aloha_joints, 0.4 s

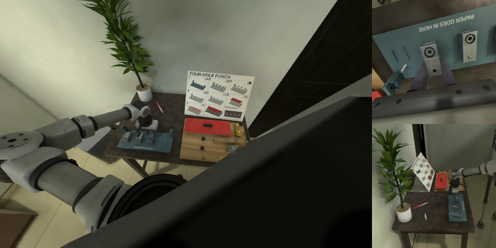R joints -47 98 113 112 91 65 -30, 688 -40 64, 1 0 -100, 56 83 0, 27. Torso joints 669. Camera 235 -35 702, 53 -28 -80, -47 -88 0
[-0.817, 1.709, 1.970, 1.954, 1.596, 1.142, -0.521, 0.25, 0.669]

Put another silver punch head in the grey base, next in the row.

[-0.816, 1.694, 1.988, 1.951, 1.622, 1.124, -0.528, 0.17, 0.669]
